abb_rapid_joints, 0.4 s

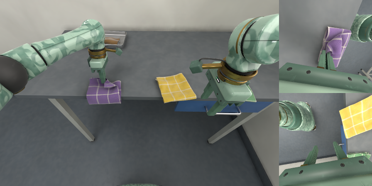R joints 124 55 -112 132 128 -95 12, 373 -215 995, 0 1 -100, 100 1 0, 50. L joints 87 20 -82 59 126 -119 -11, 574 169 891, -20 1 -98, -98 0 20, 3. Torso joints 296. Base. Head 0 52. Camera 158 0 1324, 62 0 -79, 0 -100 0
T_ROB_R: MoveAbsJ [123.6,55.0,-111.8,132.0,128.2,-95.0,11.7], vmax, fine, tool0;
T_ROB_R: g_MoveTo 50.4;
T_ROB_L: MoveAbsJ [86.9,20.4,-82.4,59.3,125.7,-119.1,-11.1], vmax, fine, tool0;
T_ROB_L: g_MoveTo 2.7;
Set_torso [296.1];
Set_base [0.0,0.0,0.0];
Set_head [-0.1,52.0];

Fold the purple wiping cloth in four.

T_ROB_R: MoveAbsJ [123.5,54.9,-111.8,131.8,128.2,-95.0,11.6], vmax, fine, tool0;
T_ROB_L: MoveAbsJ [85.1,21.6,-82.0,62.3,121.8,-115.7,-11.4], vmax, fine, tool0;
T_ROB_L: g_MoveTo 0.0;
Set_head [0.0,52.0];
